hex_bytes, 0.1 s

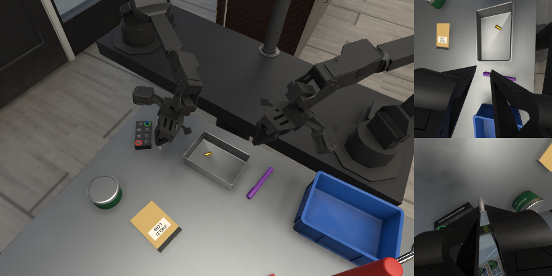R -108 619 419, -45 87 -21, -5 -26 -97, 9. L 150 504 350, -41 91 -9, 69 38 61, 22. Camera 690, 4 82 57, 100 -5 0

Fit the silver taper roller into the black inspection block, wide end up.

7A57818178386A8720EF7800800800800800800A93
